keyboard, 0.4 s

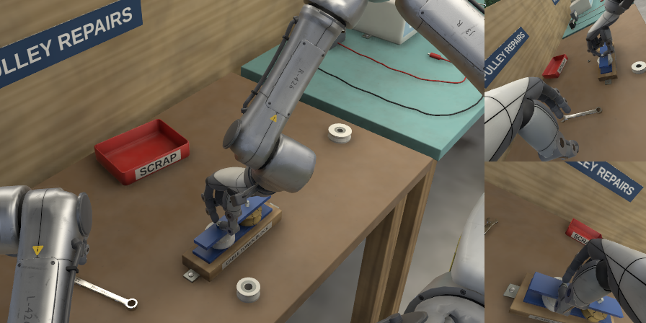R -35 784 818, -14 99 -4, -62 -6 78, 1, tips 18 39 123, 19 63 124, 7 48 68, -11 47 60. L -250 680 606, 0 100 0, -8 0 -100, 47, tips 13 -19 134, 26 -82 135, 6 -82 135, -11 -44 71. Base. Camera 861, 0 61 79, 100 -1 0

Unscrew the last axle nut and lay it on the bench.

R> a1 r3 e47 z10 thumb -1 -8 0 index -1 8 0 middle 0 -1 6 ring 0 -3 7 L> x1
